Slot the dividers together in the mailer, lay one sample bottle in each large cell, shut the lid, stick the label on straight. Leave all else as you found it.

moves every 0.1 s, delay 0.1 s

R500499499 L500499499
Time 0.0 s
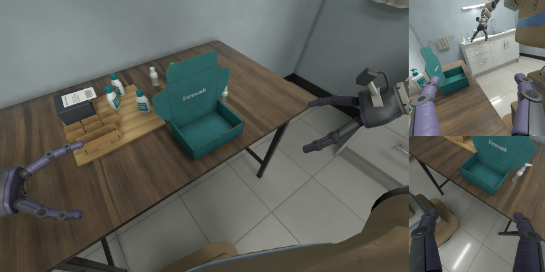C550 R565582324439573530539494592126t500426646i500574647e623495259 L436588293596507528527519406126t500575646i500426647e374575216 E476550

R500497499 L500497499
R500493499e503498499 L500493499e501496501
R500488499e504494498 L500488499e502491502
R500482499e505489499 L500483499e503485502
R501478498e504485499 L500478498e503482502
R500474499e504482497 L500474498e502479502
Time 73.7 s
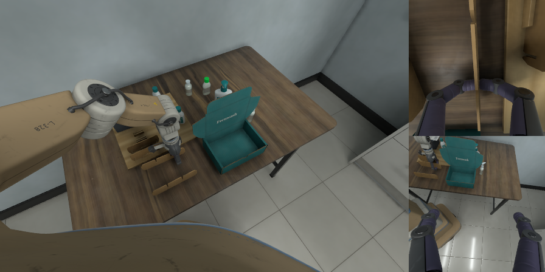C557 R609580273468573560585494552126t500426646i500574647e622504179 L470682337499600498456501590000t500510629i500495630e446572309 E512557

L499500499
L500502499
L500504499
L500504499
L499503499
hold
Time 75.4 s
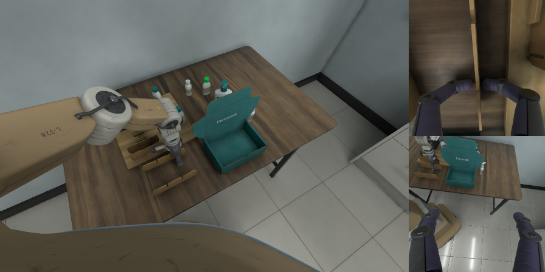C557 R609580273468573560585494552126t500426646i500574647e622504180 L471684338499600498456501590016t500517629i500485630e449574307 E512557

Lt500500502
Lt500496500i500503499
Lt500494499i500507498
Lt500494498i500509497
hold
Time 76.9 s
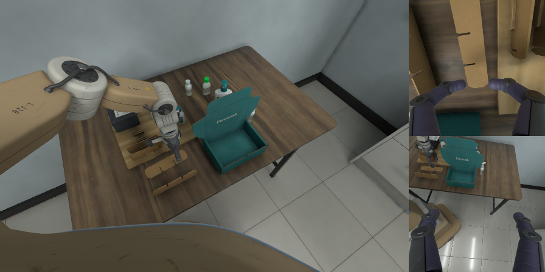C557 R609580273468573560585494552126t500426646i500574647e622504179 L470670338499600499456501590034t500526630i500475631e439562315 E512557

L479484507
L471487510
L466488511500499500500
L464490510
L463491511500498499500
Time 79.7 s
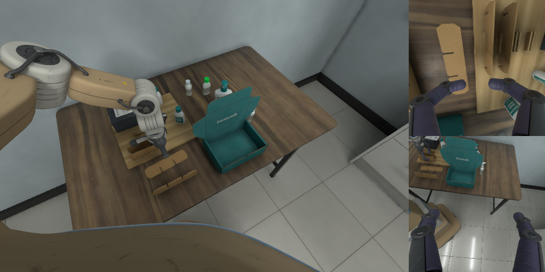C557 R609580273468573560585494552126t500426646i500574647e622504179 L460663339489598519451478585034t500526630i500475631e428558316 E512557

L522523488
L511522492
L504522495
L501520497
L500512498
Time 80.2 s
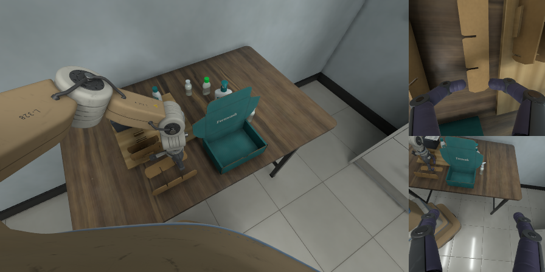C557 R609580273468573560585494552126t500426646i500574647e622504180 L471675333488597520451476584034t500526630i500475631e442568312 E512557

L500504499
hold
hold
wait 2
L498498500
hold
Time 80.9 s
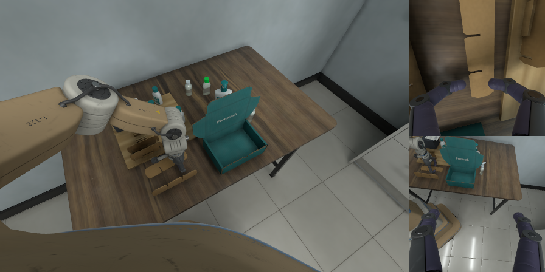C557 R609580273468573560585494552126t500426646i500574647e622504180 L471678333488597520451476584034t500526630i500475631e443570311 E512557

hold
L499499499
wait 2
L501505501501501501500
L502510503
L501510504
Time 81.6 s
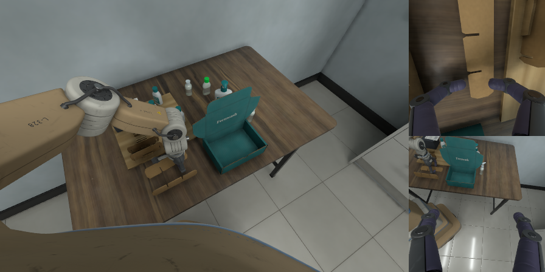C557 R609580273468573560585494552126t500426646i500574647e622504180 L472680334488597521452476584034t500526630i500475631e444571310 E512557

L497506505
L495503506
L494500508
L493499510
L493499510i500499501
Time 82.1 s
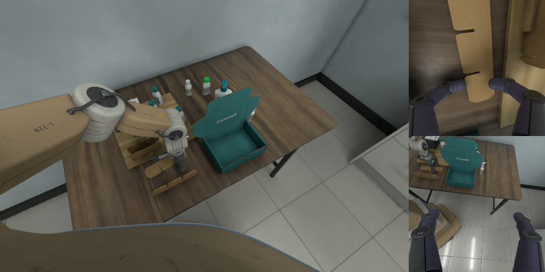C557 R609580273468573560585494552126t500426646i500574647e622504180 L470682337488597521452475584034t500526630i500476630e446573309 E512557

L493499509
L494499508
L495496505i500499501
L497493502
L498491501
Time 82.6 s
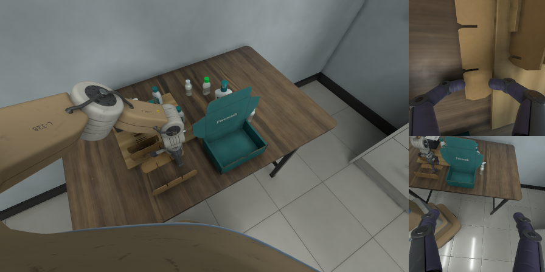C557 R609580273468573560585494552126t500426646i500574647e622504180 L468681341488597521452476584036t500526630i500474631e445572309 E512557

L498491501i500501500
L498491501i500502500
L497492502
L497492502i500503499
L497492503i500504499
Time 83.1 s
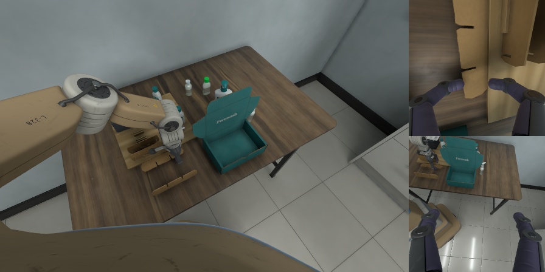C557 R609580273468573560585494552126t500426646i500574647e622504180 L468678342488597521452475584037t500526630i500472632e443570311 E512557

L496492503
L496492504i500505499
Li500505498
Li500505498
Li500505499
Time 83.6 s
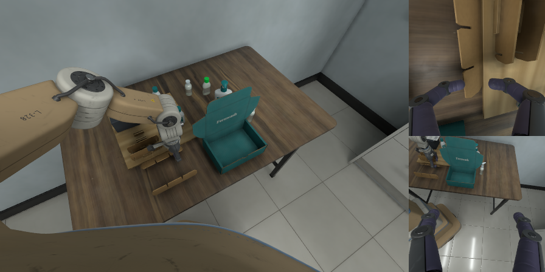C557 R609580274468573560585494552126t500426646i500574647e622504180 L467675343488597521452476585036t500526630i500474630e441567313 E512557

hold
hold
L497497503
L495495505i500503501
L495494506
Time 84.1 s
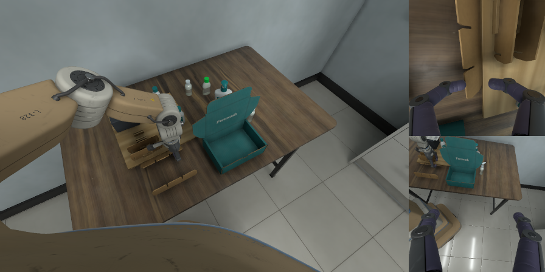C557 R609580274468573560585494552126t500426646i500574647e622504180 L467674344488597521452476585034t500526630i500475629e441567313 E512557

L495495506
L495495506
L494496506i500501502
L495497506
L495497506i500498503
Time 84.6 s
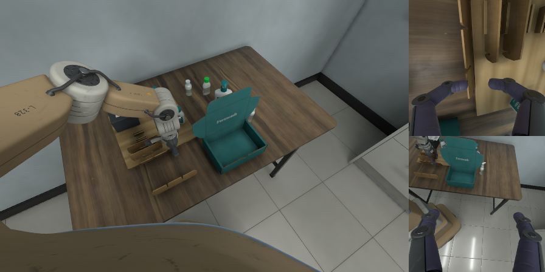C557 R609580274468573560585494552126t500426646i500574647e622504180 L465671347488597521452476584030t500526630i500479629e440565314 E512557

L495497506i500497503
L495497505i500496503
L496498503i500495502
Li500495502
hold
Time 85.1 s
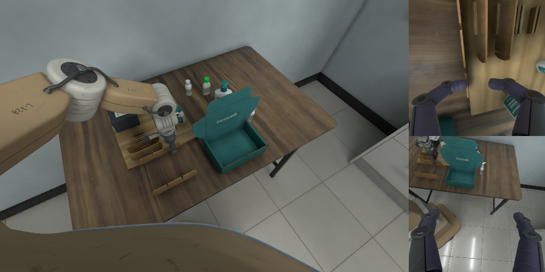C557 R609580273468573560585494552126t500426646i500574647e622504180 L463670350488597521452475584033t500526630i500477631e439564314 E512557

Li500496501
hold
hold
L498500500i500497501
hold
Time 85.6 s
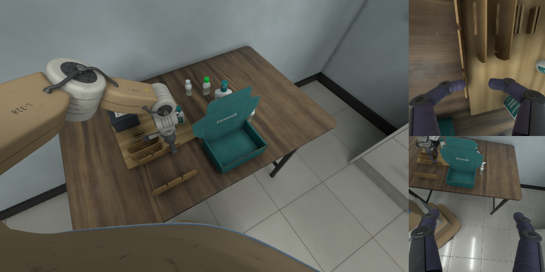C557 R609580273468573560585494552126t500426646i500574647e622504180 L463670350488597521452475584035t500526630i500474631e439564314 E512557

L498500501
L497500501i500498501
Li500499501
L498500500
hold
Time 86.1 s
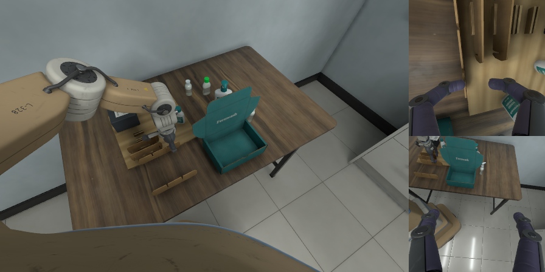C557 R609580273468573560585494552126t500426646i500574647e622504180 L463670351488597521452475584035t500526630i500474631e439564314 E512557

hold
hold
L498500499i500499501
L498499500
L498499501
hold
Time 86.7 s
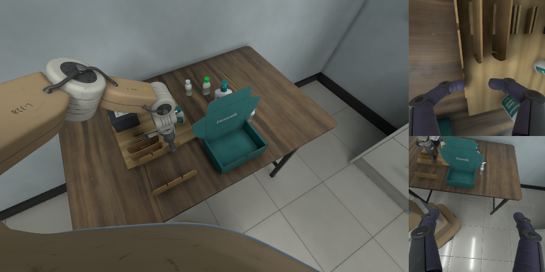C557 R609580273468573560585494552126t500426646i500574647e622504179 L462670351488597521452475584035t500526630i500474631e439564314 E512557

Li500500501
hold
hold
L499499499
L499498499
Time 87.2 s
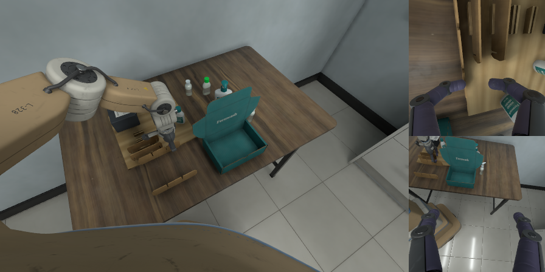C557 R609580273468573560585494552126t500426646i500574647e622504179 L462670352488597521452475584034t500526630i500475631e439564314 E512557

L499497499
L499495498
L499492498i500500499
L500490498500500499500
L499489497500500496500
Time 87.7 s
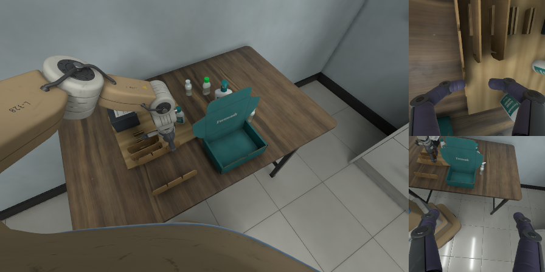C557 R609580273468573560585494552126t500426646i500574647e622504179 L463668351488597521452475584035t500526630i500474632e438562315 E512557

L498489495501501492500
L498489495501502487500
L498488495501502483500e458488501
L498488494501502482500e456489497
L498488493501502481500e454494492
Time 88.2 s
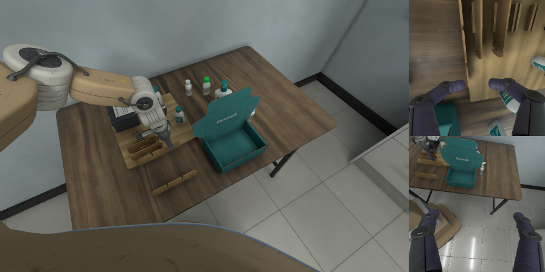C557 R609580273468573560585494552126t500426646i500574647e622504179 L463663350504597523450482585035t500526630i500475631e423557316 E512557

L498488493501502481500
L498488494501502481500
L498490495501502484500
L498492496501502487500
L499495497
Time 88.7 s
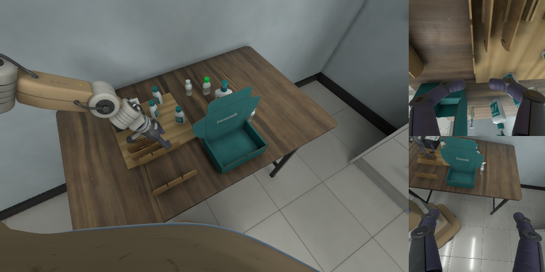C557 R609580273468573560585494552126t500426646i500574647e622504179 L464657347534591524450496587035t500526630i500475631e403556311 E512557

hold
L500498500500500499500
L499499500
L499499499
hold
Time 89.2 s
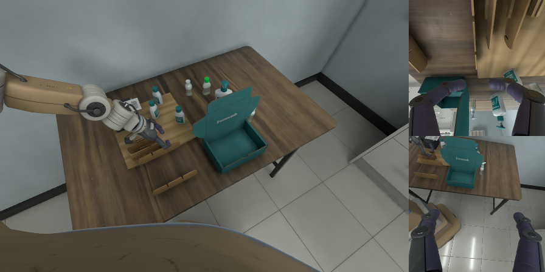C557 R609580273468573560585494552126t500426646i500574647e622504180 L464656346541588524451499587035t500526630i500475631e399556309 E512557

hold
L500499499
hold
L500499498
hold
L499499499
hold
Lt500501503i500498502
Lt500510510i500488510
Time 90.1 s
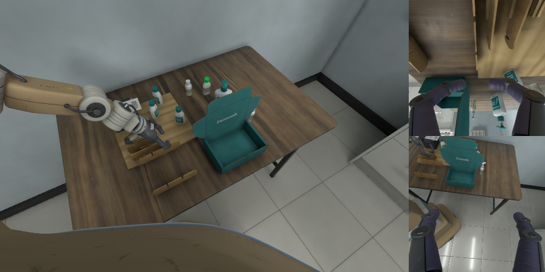C557 R609580273468573560585494552126t500426646i500574647e622504179 L464656346541588524451499587035t500526630i500475631e399556309 E512557

Lt500527517i500471517
Lt500537514i500464514
Lt500533506i500469506
Lt500521499i500479499
Lt500511498
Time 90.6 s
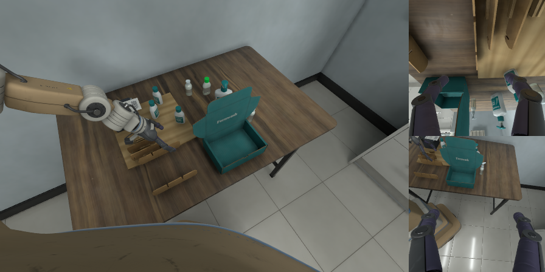C557 R609580273468573560585494552126t500426646i500574647e622504179 L464656346541588523451499587110t500564648i500437648e399556309 E512557

Li500495499
hold
Lt500497500i500504500
Lt500487500i500512500
Li500512500
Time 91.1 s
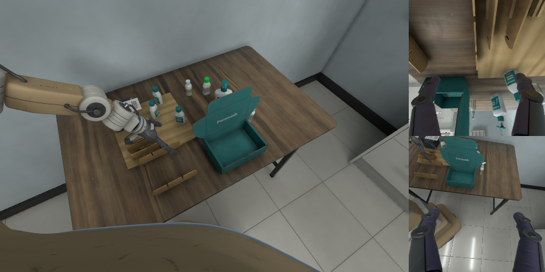C557 R609580273468573560585494552126t500426646i500574647e622504179 L464656346541588523451499587126t500574646i500427647e399556309 E512557

Lt500490500i500511500
Lt500493500i500511500
Lt500495500i500511500
Lt500495500i500511500
Lt500494500i500504500
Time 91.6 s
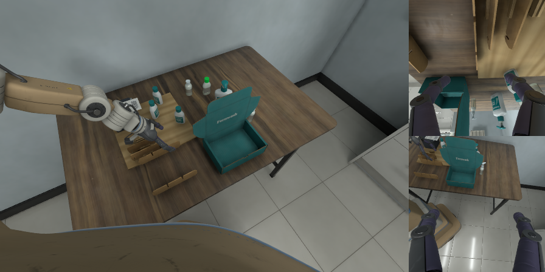C557 R609580273468573560585494552126t500426646i500574647e622504179 L464656346541588523451499587094t500557647i500447647e399556309 E512557

Lt500493500i500504500
Lt500492500i500503500
Lt500498500i500510499
Lt500502500i500502500
Lt500499500
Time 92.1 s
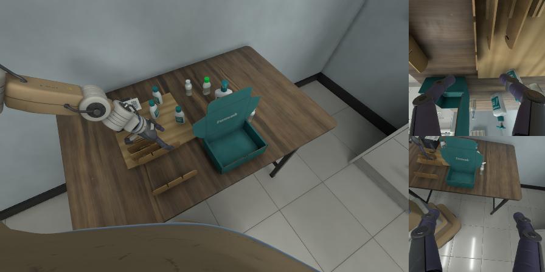C557 R609580273468573560585494552126t500426646i500574647e622504179 L464656346541588523451499587076t500548647i500455647e399556309 E512557

Lt500497499
Li500504500
Lt500489500i500512500
Lt500489500
Lt500488500i500512500
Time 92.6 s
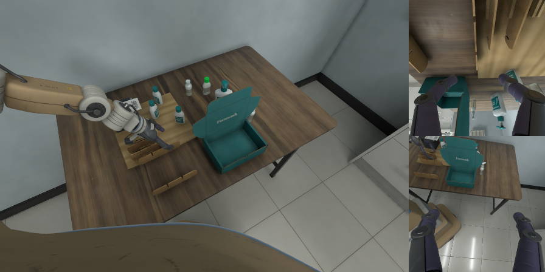C557 R609580273468573560585494552126t500426646i500574647e622504179 L464656346541588523451499587068t500544646i500460647e399556309 E512557

Lt500488500i500512500
Lt500488500i500512500
Lt500488500i500513500
Lt500488500i500506500
Lt500495500i500506500
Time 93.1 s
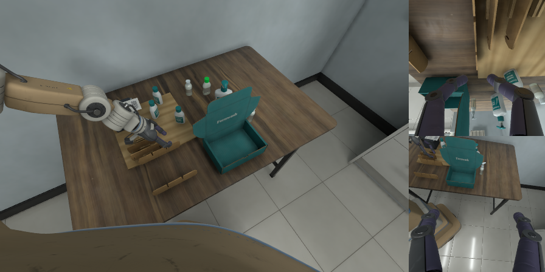C557 R609580273468573560585494552126t500426646i500574647e622504179 L464656346541588524451499587030t500524646i500478647e399556309 E512557

Lt500495500i500504500
Lt500495498i500510497
Lt500498500i500502500
hold
L500503500499500501500i500497501
